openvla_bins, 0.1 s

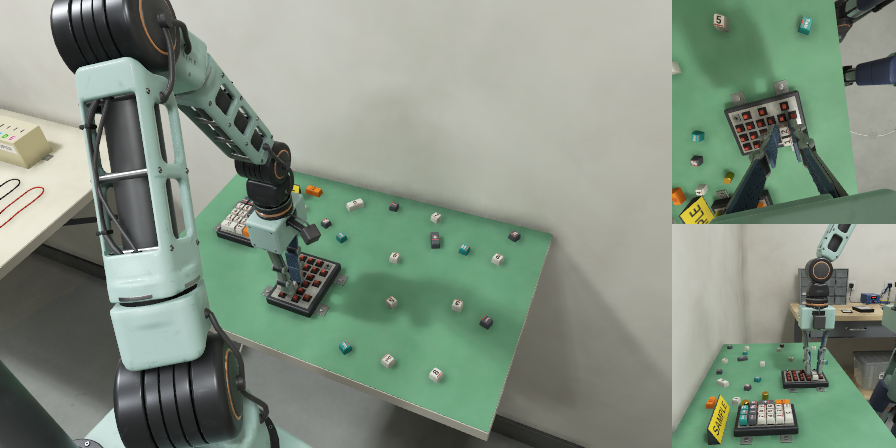R -83 103 1068, 10 72 69, -44 65 -61, 21. Base. Camera 847, -10 -72 -69

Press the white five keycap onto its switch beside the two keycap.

128 128 128 128 128 128 57 128 128 128
